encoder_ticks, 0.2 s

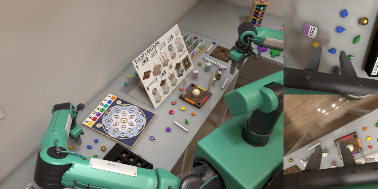R joints 132 80 -113 127 -73 101 -133, 403 -389 263, -1 0 -100, 0 100 0, 41. L joints 118 49 -139 90 -67 62 -50, 630 386 97, 1 -6 -100, -97 -23 1, 40. Torso joints 587. Base. Camera -142 580 1176, 55 -41 -73, -60 -80 -1
3550,2960,763,3494,1215,3194,536,41,3386,2604,472,3067,1287,2756,1480,40,587,0,0,2048

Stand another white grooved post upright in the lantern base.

3550,2960,764,3494,1215,3195,536,41,3315,2636,568,2994,1171,2872,1455,40,587,0,0,2048
